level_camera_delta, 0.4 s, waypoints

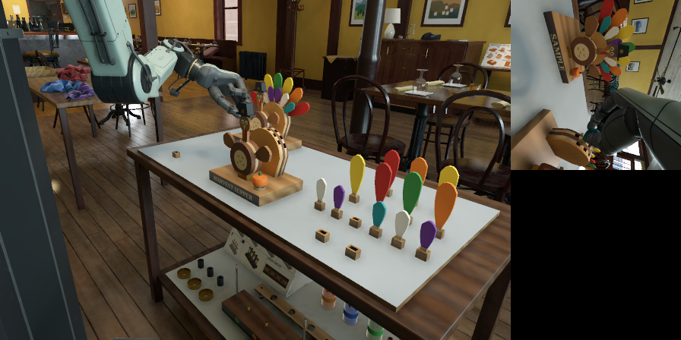R -43 228 1010, 51 61 -60, 77 -1 64, 1, tips 20 45 148, 30 66 150, 8 64 150, -14 52 67. Base. Camera 420, 0 38 93, 100 -1 0

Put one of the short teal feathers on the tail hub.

R500502498498498502499t502519493i498492497m499491495r500499501 B500500499
